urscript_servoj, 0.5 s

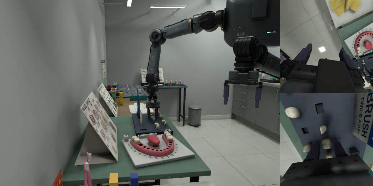R joints 3 84 -85 86 -8 -2 -127, 83 -599 46, -1 0 -100, 60 -80 0, 45. L joints 23 -10 -37 91 15 -115 24, 462 -33 299, 0 0 -100, 0 -100 0, 94. Torso joints 679. Base. Camera 1256 -13 467, -85 -50 -18, -51 86 -1
servoj([0.0494, 1.4617, -1.4828, 1.4936, -0.1425, -0.0328, -2.2141]) # right
rq_move(134) # right
servoj([0.3955, -0.1700, -0.6512, 1.5826, 0.2590, -2.0112, 0.4268]) # left
rq_move(0) # left
set_torso([0.679])
set_base([0.000, 0.000, 0.0000])

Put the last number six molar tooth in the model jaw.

servoj([0.0483, 1.5051, -1.4793, 1.5401, -0.1456, -0.0358, -2.2099]) # right
rq_move(254) # right
servoj([0.3956, -0.1716, -0.6515, 1.5810, 0.2593, -2.0098, 0.4272]) # left
set_base([0.000, 0.000, 0.0001])
